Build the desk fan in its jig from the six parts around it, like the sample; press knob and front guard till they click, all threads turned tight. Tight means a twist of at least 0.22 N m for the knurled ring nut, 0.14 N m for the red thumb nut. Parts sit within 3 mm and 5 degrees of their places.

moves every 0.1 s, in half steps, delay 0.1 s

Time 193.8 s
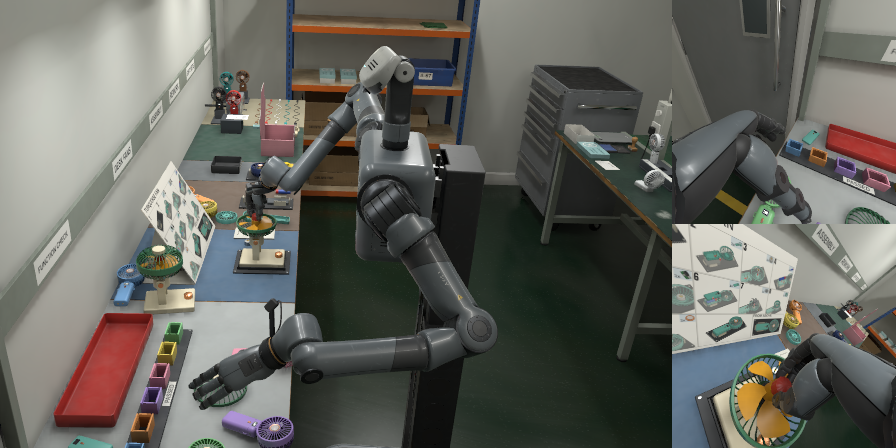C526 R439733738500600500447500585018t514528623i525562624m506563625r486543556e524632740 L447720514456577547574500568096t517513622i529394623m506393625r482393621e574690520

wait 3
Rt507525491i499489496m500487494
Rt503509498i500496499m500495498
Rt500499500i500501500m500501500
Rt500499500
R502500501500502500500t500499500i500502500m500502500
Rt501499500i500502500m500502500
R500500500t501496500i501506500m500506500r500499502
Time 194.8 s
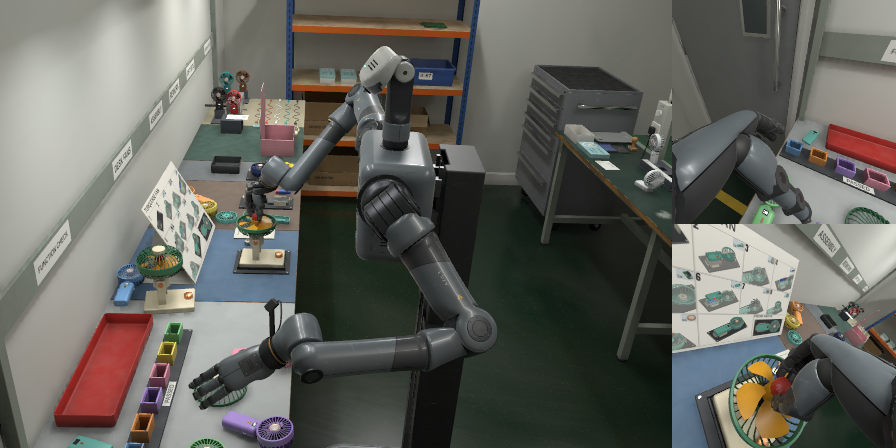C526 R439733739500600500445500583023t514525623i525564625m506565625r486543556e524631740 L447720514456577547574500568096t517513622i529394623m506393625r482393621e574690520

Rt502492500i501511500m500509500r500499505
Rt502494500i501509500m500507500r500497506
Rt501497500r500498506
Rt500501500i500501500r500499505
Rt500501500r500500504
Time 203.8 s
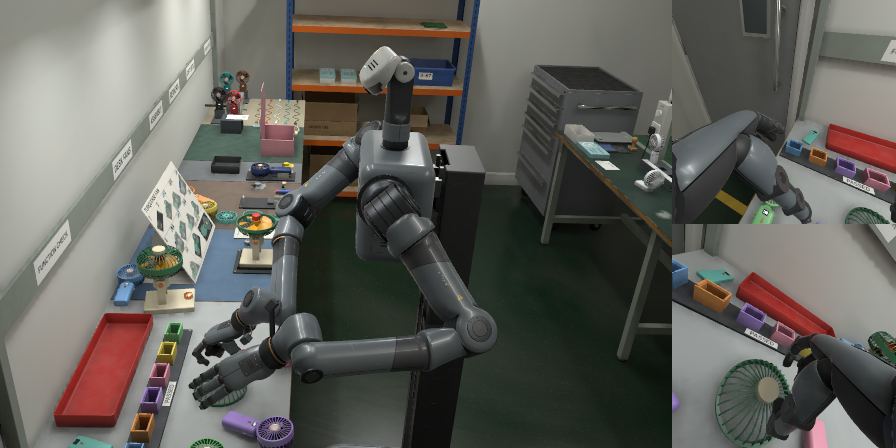C526 R435761575500600501403500523029t517515608i527578609m506544575r487540567e478689656 L447720514456577547574500568096t517513622i529394623m506393625r482393621e574690520

R502536497e495488484
R498526499e497492488
R500520500
R500512500
hold
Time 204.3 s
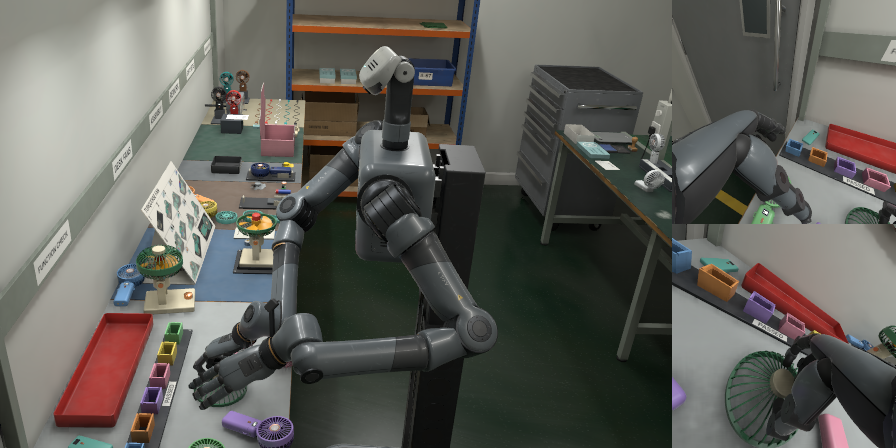C526 R436770574500600500403500523029t517515608i527578609m506544575r487540567e478689651 L447720514456577547574500568096t517513622i529394623m506393625r482393621e574690520

hold
hold
Rt500503500i500497500
Rt500505500i499495500
hold
Rt500505500i499495500
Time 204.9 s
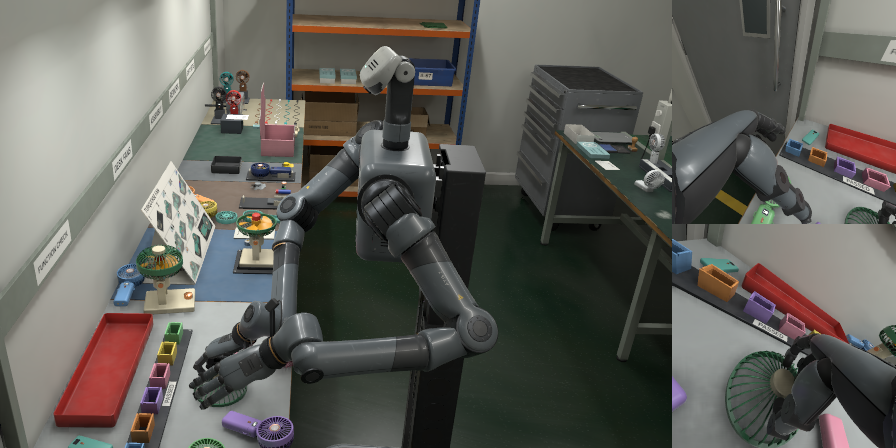C526 R436770574500600500403500523027t517516607i527577609m506544575r487540567e479689651 L447720514456577547574500568096t517513622i529394623m506393625r482393621e574690520

Ri499495500
hold
Rt500503500i499496500
Rt500498500i499496500
Rt501500500i500499500
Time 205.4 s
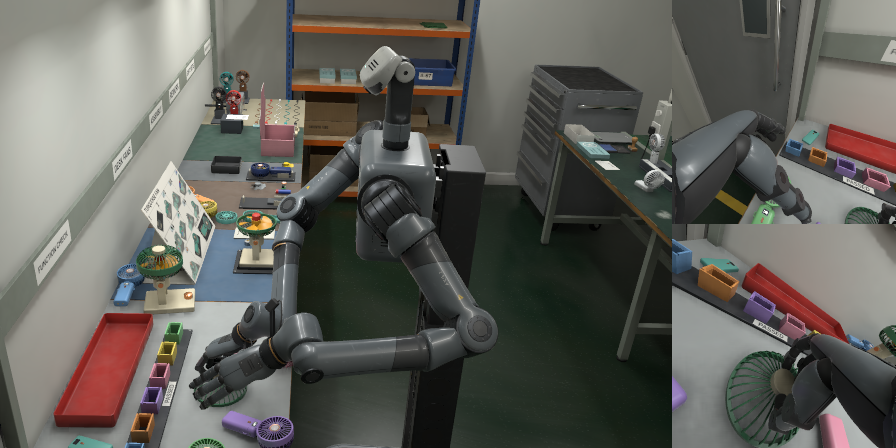C526 R436771574500600500403500523020t517520607i526571608m506544575r487540567e479689651 L447720514456577547574500568096t517513622i529394623m506393625r482393621e574690520

Rt501504500i500496499m500500498r500500498
Rt501508499i500494498m500500497r500500497
Rt501508499i500493498
Rt500509498i499491497m500500497r500500497
Rm500500497r500500497
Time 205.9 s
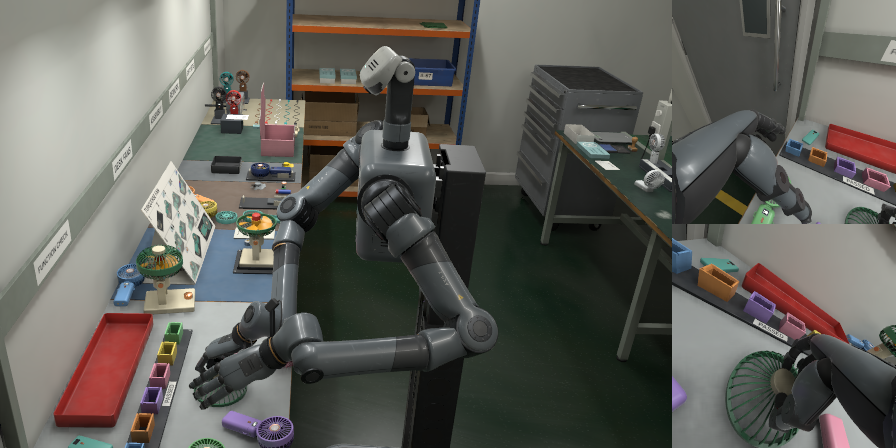C526 R436771574500600500403500523018t517521607i526569608m506544572r487540564e479689651 L447720514456577547574500568096t517513622i529394623m506393625r482393621e574690520

R502500501m500500497
R500480503m500500497r500500497
R498456503500502500500
R485430513500510500500t502508498m500500497r500500497
R475418529500518500500e472476529
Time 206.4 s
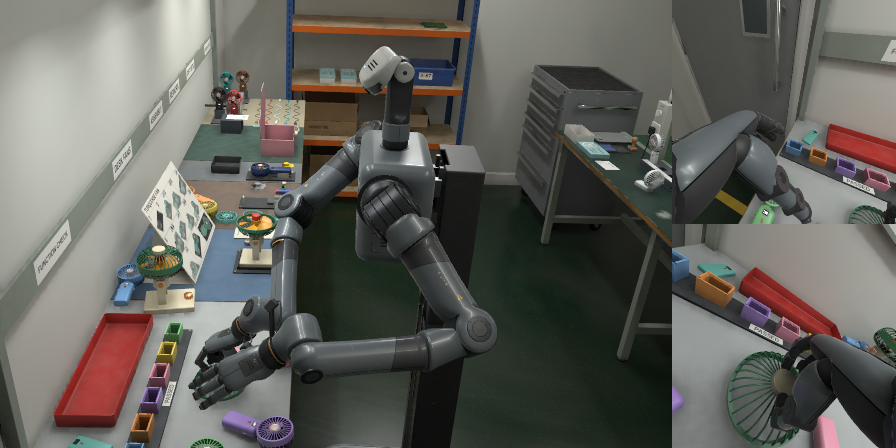C526 R435764575500600500403500525018t516522607i526570608m506544568r487541560e477688653 L447720514456577547574500568096t517513622i529394623m506393625r482393621e574690520

R475420556500524500500m500500497r500501498e473476548
R480432578500524500500e482486567
R491448594500524500500e489492580
R496460603501522498500m500501499r500501499
R501466607501520498500
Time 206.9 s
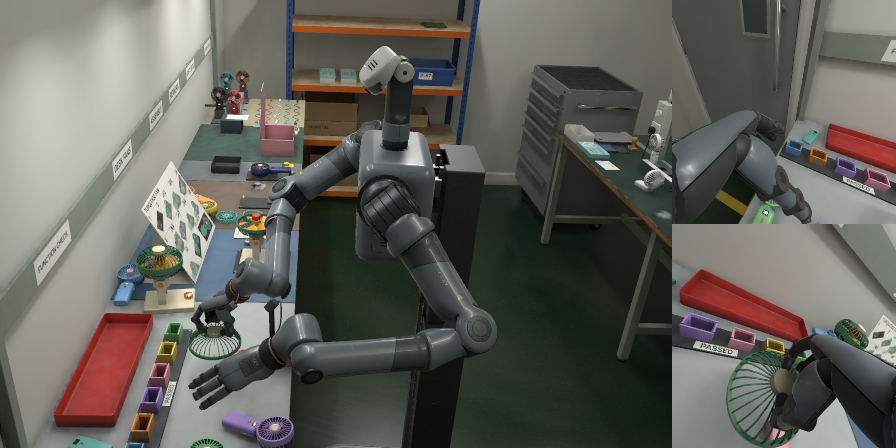C526 R430746593500600499410500544018t516522607i526570608m506544564r487541558e472684668 L447720514456577547574500568096t517513622i529394623m506393625r482393621e574690520

R506472608501520498500
R507476609501520498500e517492589
R507476609502520501500e520486586
R509476610502518501500e527484586
R510478609501518498500e534482584
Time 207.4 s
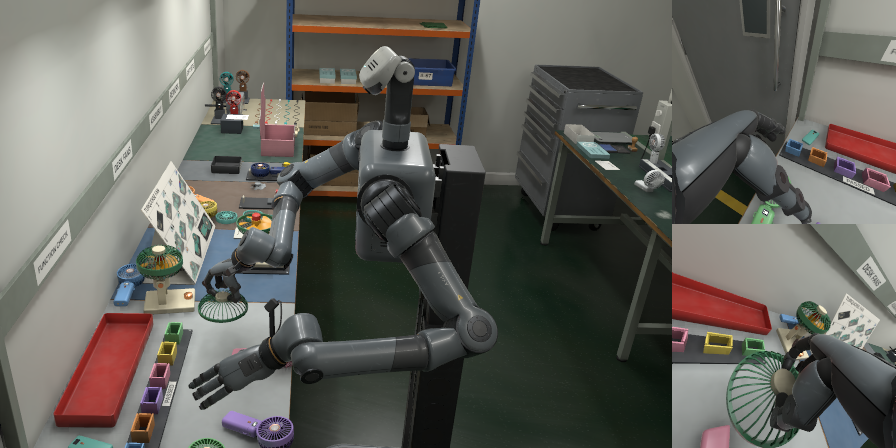C526 R432738622499600499420500560018t516522607i526570608m506545564r487542557e476682692 L447720514456577547574500568096t517513622i529394623m506393625r482393621e574690520

R510478609501518498500e536478581
R510476609501520498500e542476577
R510476609501520498500e546472575
R510476606501518498500e546464571
R510474606500518500500e550460566
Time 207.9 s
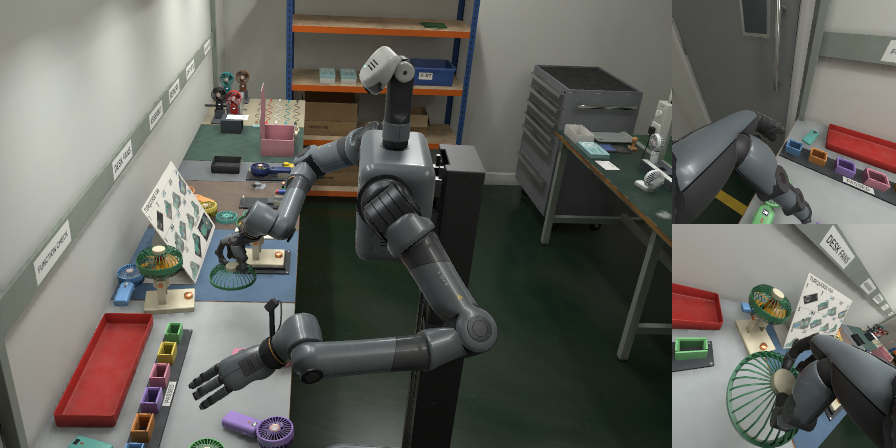C526 R434732651500600500431500573018t516522607i526570608m506545564r487542557e486676714 L447720514456577547574500568096t517513622i529394623m506393625r482393621e574690520

R507472606502520501500e552456563
R507472606501520498500e553452556
R507470606501520498500e555444553
R507470606500522500500
R508470604500522500500
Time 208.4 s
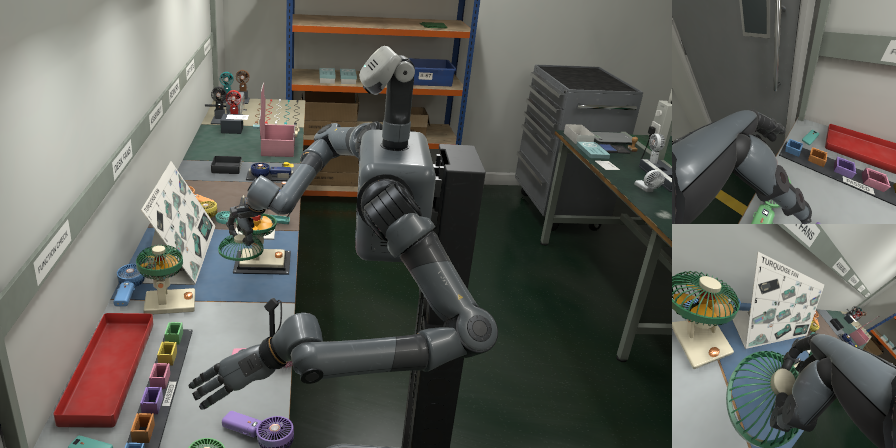C526 R436724680500600500446500584018t516522607i526570608m506545564r487542557e501663731 L447720514456577547574500568096t517513622i529394623m506393625r482393621e574690520

R508472604501522498500
R507472606503524500500
R506474608502526501500
R506476608500528500500e540436513 Le498500499
R506484608501528498500e531444506
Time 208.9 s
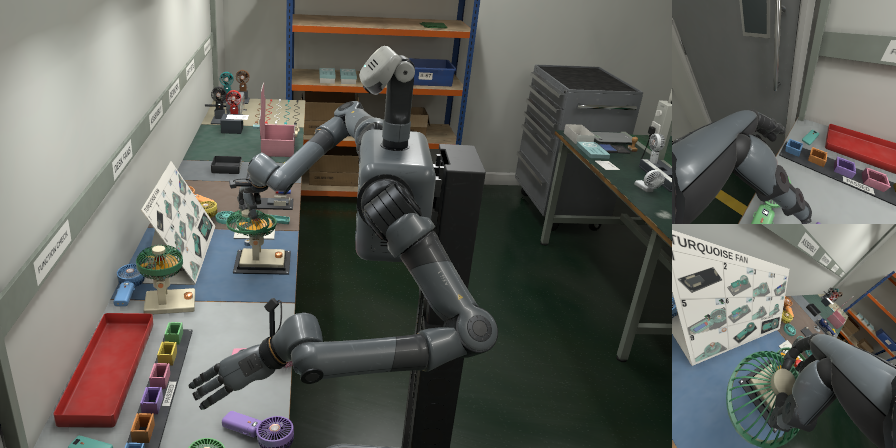C526 R438717709500600500466500594018t516522607i526570608m506545564r487542557e515647739 L447720514456577547574500568096t517513622i529394623m506393625r482393621e574690520

R506492608500530500500
R507506599500528500500
R507514586502524501500
R507518563502520501500
R506516542501514498500
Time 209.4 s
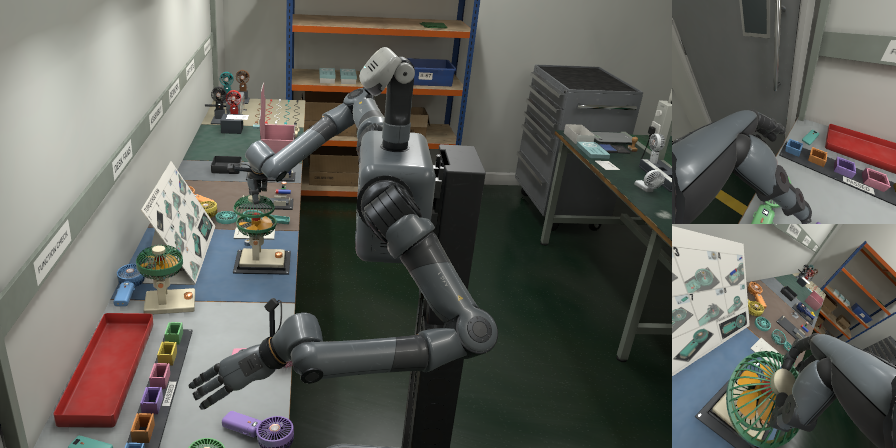C526 R440718735500600500490500600018t516522607i526570608m506545564r487542557e522637740 L447720514456577547574500568096t517513622i529394623m506393625r482393621e574690520

R501508521
R501502506
R502500501502500501500
hold
hold
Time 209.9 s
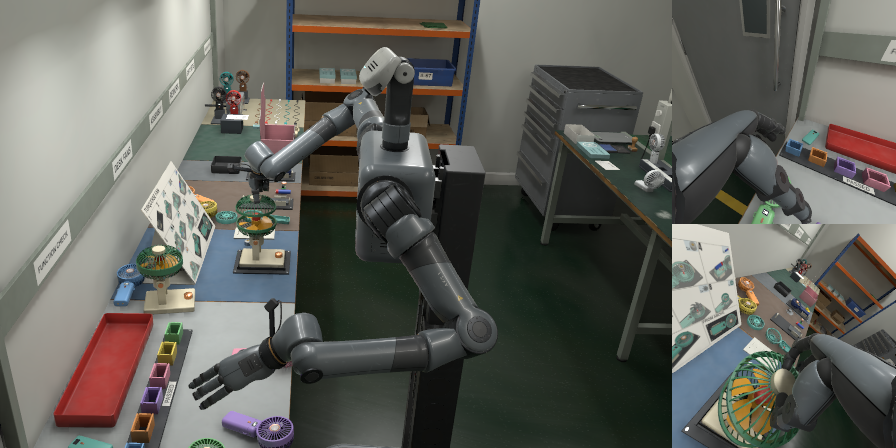C526 R441719739500600500495500600018t516522607i526570608m506545564r487542557e522637740 L447720514456577547574500568096t517513622i529394623m506393625r482393621e574690520

R501516498
R501532498
R501538498
R500534500
R500528500
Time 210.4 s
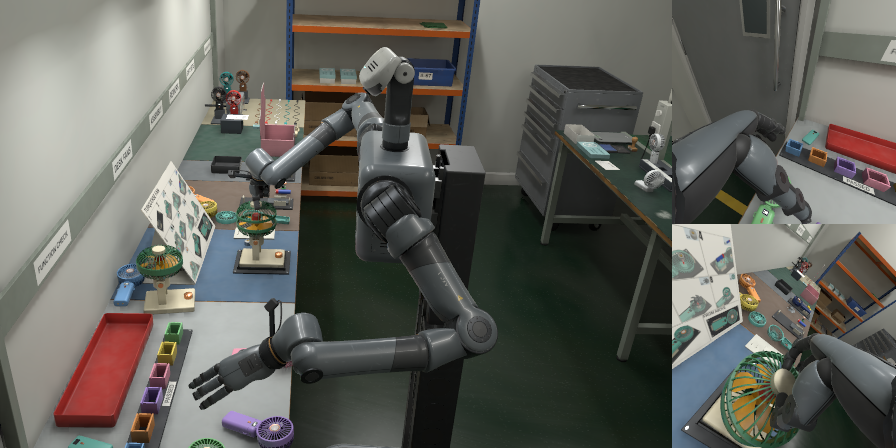C526 R441726739500600500495500600018t516522607i526570609m506545564r487542557e522640740 L447720514456577547574500568096t517513622i529394623m506393625r482393621e574690520

R501522498
hold
R500502500
R500500500
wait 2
R500504500
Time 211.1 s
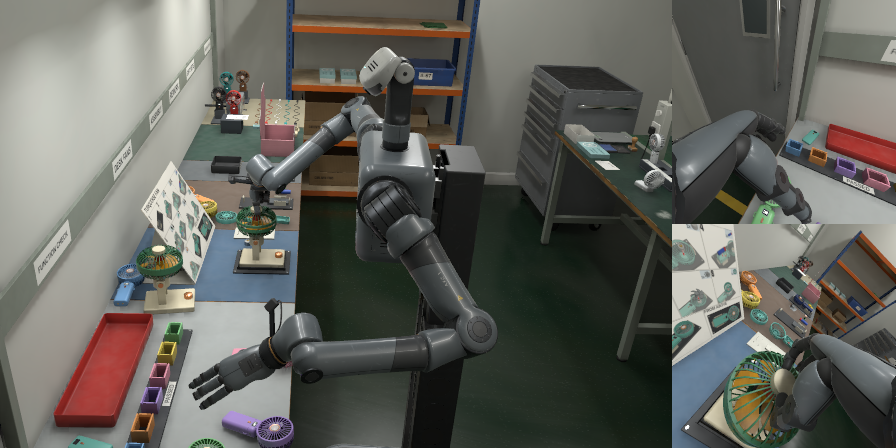C526 R441730739500600501495499600018t516522607i526570608m506545564r487542557e521643740 L447720514456577547574500568096t517513622i529394623m506393625r482393621e574690520

R500508500
R500510500
R500508500
R500500500
hold
hold
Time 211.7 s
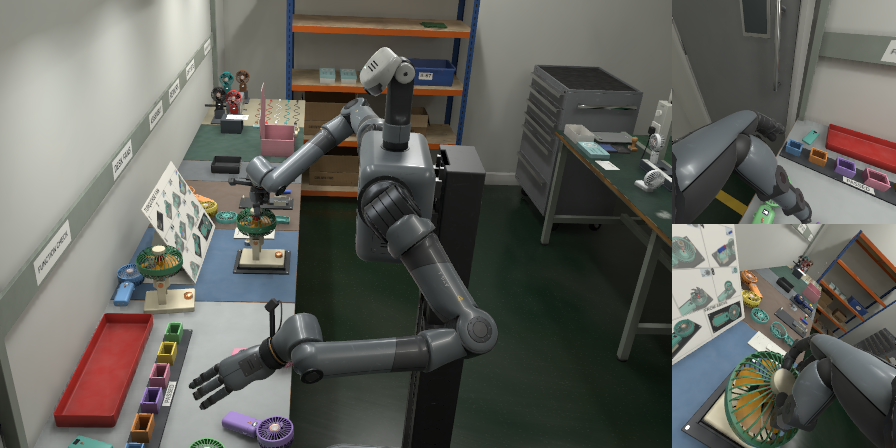C526 R441731739500600500495500600018t516522607i526570609m506545564r487542557e521644740 L447720514456577547574500568096t517513622i529394623m506393625r482393621e574690520

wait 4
R500504500t503508498i499490497
R500510500
R500514500
R500520500498500499500
R500526500
R502528501
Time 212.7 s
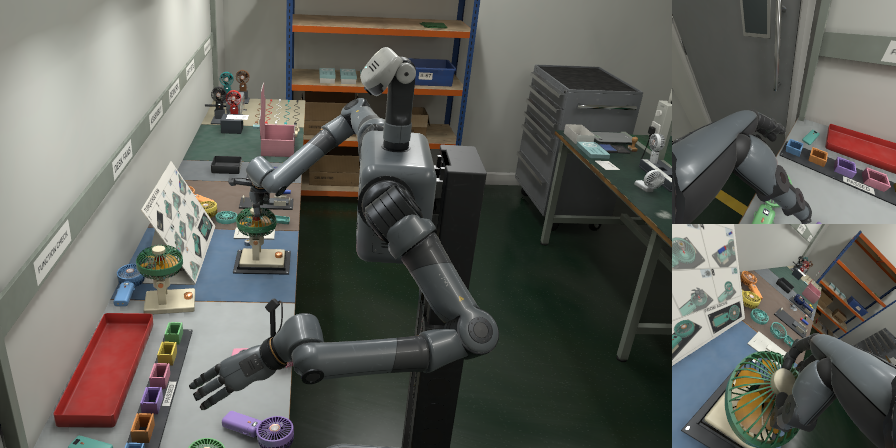C526 R441731739499600501495499600018t517522607i526570609m506545564r487542557e520645740 L448720514456576547574500568096t517513622i529394623m506393625r482393621e574690520

R502530501t501508498i499490497
R502532501
R502534501
hold
hold
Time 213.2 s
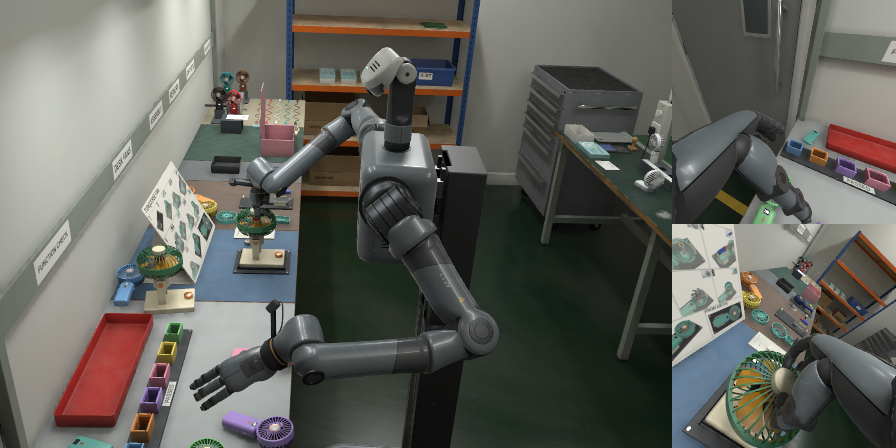C526 R441732739498600501495499600018t516523606i526571607m506545564r487542557e520646740 L448720513456576548574500568096t517513622i529394623m506393625r482393621e574690520

hold
hold
Re506530499
Re514552498
R499532502e520558497
Re515562494
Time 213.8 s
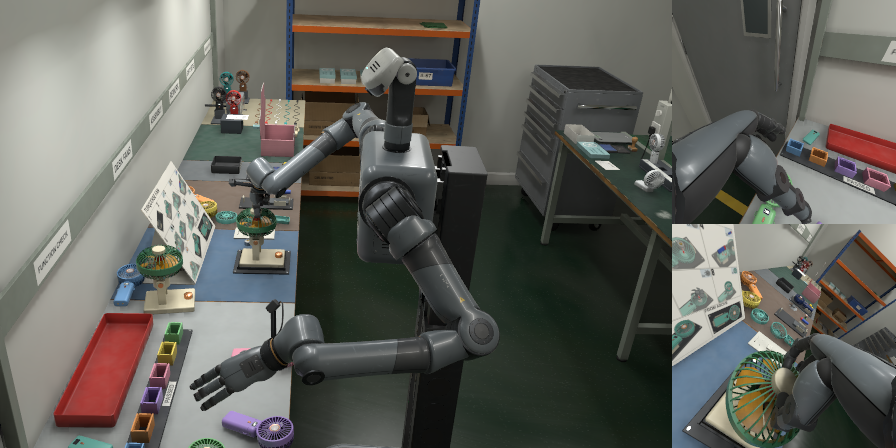C526 R441732739499600501495499600018t516523606i526571607m506545564r487542557e522649740 L448720514456576548574500568096t517513622i529394623m506393625r482393621e574690520

Re517568491
Re523574487
R499530502e523578483
Re521582476
Re520582470
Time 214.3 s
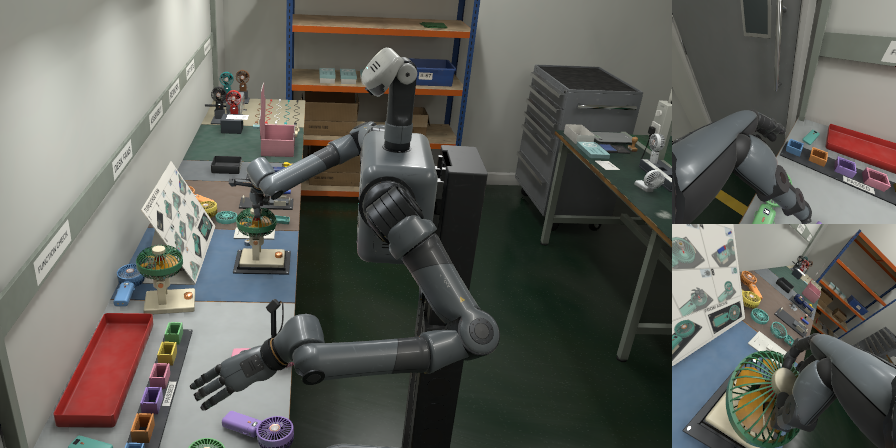C526 R441732739499600501495499600018t516523606i526571607m506545564r487542557e528664738 L448720514456576548574500568096t517513622i529394623m506393625r482393621e574690520

Re517582465
Rt502507499i499490498e515580461
R499520502t501503500i500495500e510558467
R499504502t500499500i500499500
R499496502i500501500
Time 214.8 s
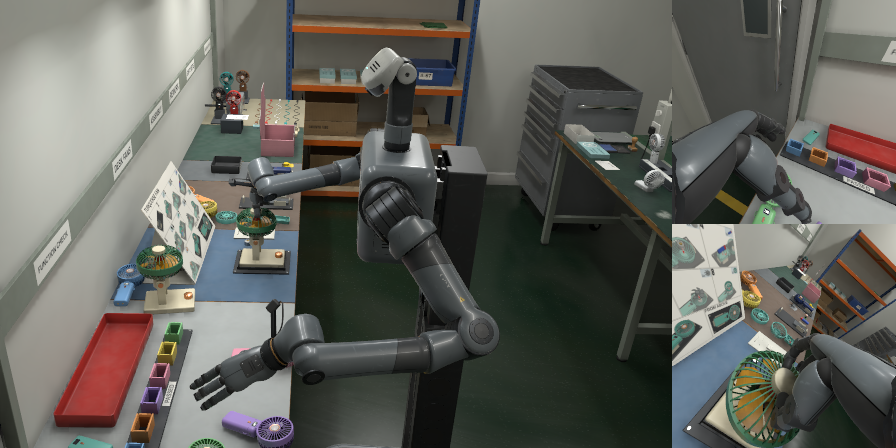C526 R441732739499600500495499600018t516523606i526570607m506545564r487542557e532682730 L448720514456576547574500568096t517513622i529394623m506393625r482393621e574690520

R497494500t500498500i500502500
R500480500t500498500i500503500
R503462500t500496500i500504500
R511456511498494506500t500496500i500504500m500500502r500499502
R522462530495486514500t501496501i500503501m500500506r500499505
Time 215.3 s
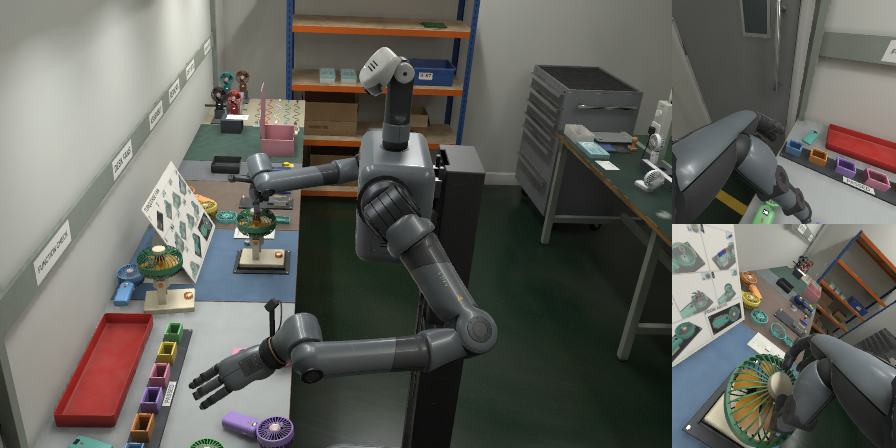C526 R441727739500600500495500600023t516520606i526573608m506545564r487542557e532682730 L447720514456577547573500568096t517513622i529394623m506393625r482393621e574690520

R533474546491480518500i500502501m500498507r500499505e589482505
R543484556490478523500t501498501i500502501m500499507r500499506e602490492
R545492560489478524500m500500505r500499505
R545494560491476525500m500501504
R542496560492476524500r500500502
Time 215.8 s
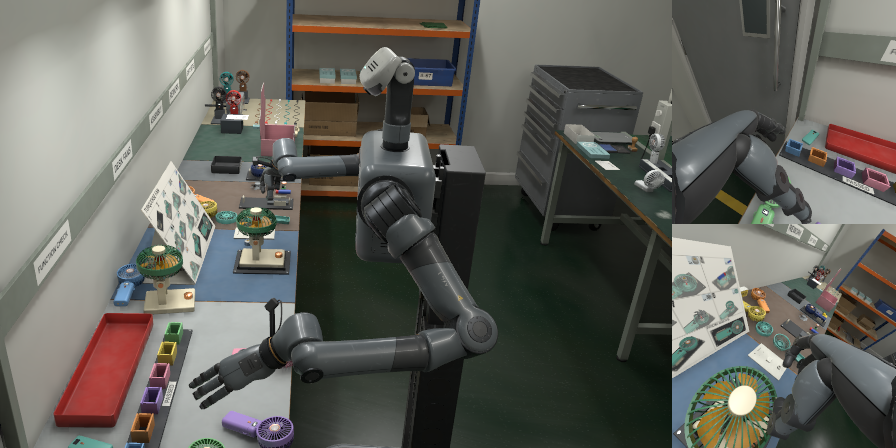C526 R449721751484598491477506597028t517516608i527577609m506543572r487540564e554678730 L447720514456577547574500568096t517513622i529394623m506393625r482393621e574690520

R544498561492476524500r500500501
R544502564491476525500r500500501
R546502565489478524500e553480480
R544502564490478523500e539470492
R542500563492476524500
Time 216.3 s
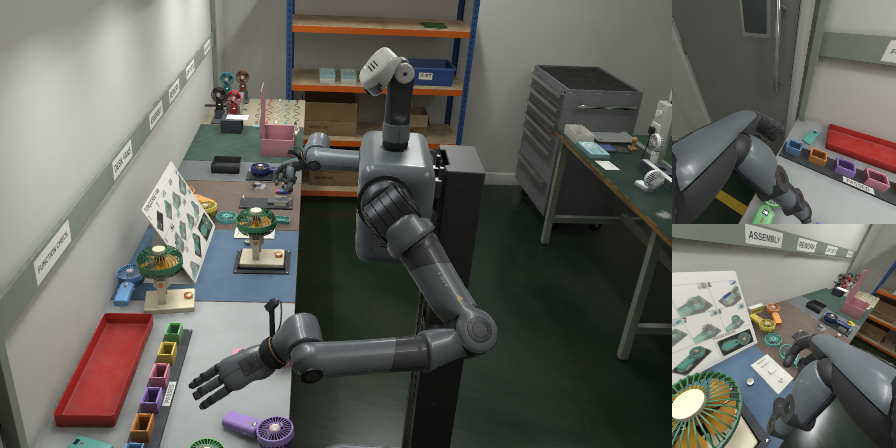C526 R461720767466591476454507589029t517515608i527577609m506544575r487540566e573675723 L447720514456577547574500568096t517513622i529394623m506393625r482393621e574690520

R542500563492476524500
R540500563492478524500
R534500554491480521500
R525500539492484517500
R516500522496488512500
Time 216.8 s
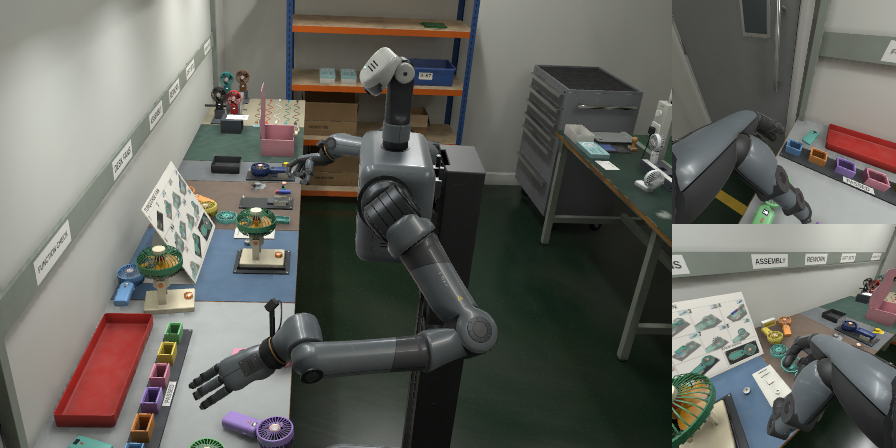C526 R472720783455580461436502577029t517515608i527578609m506544575r487540567e576670724 L447720514456577547574500568096t517513622i529394623m506393625r482393621e574690520

hold
hold
hold
hold
hold
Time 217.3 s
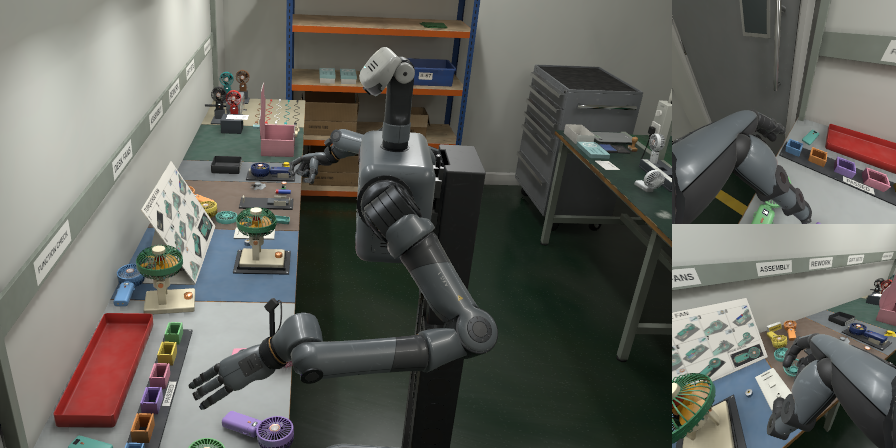C526 R473720785453577457432500574029t517515608i527578609m506544575r487540567e574673724 L447720514456577547574500568096t517513622i529394623m506393625r482393621e574690520

hold
hold
hold
hold
hold
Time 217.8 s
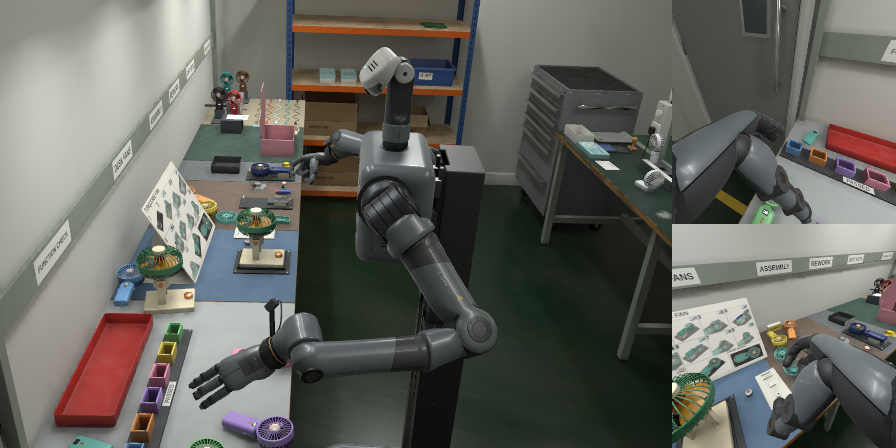C526 R473720785453577457432500574029t517515608i527578609m506544575r487540567e574673724 L447720514456577547574500568096t517513622i529394623m506393625r482393621e574690520

hold
hold
hold
hold
hold
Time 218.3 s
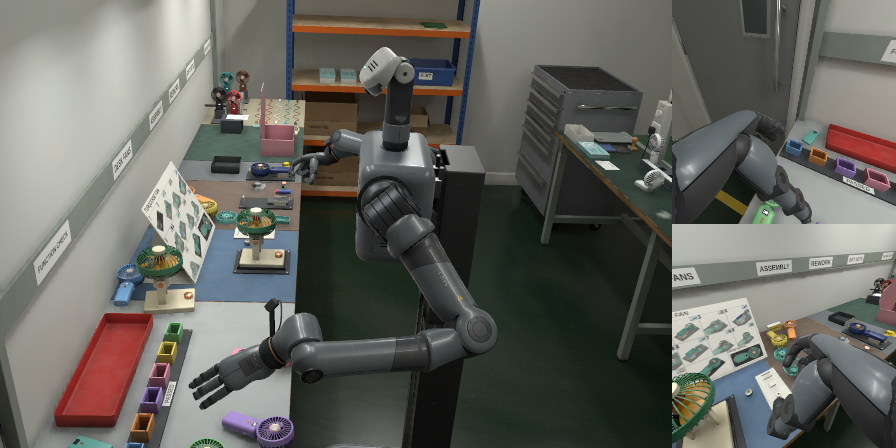C526 R473720785453577457432500574029t517515608i527578609m506544575r487540567e574673724 L447720514456577547574500568096t517513622i529394623m506393625r482393621e574690520

done
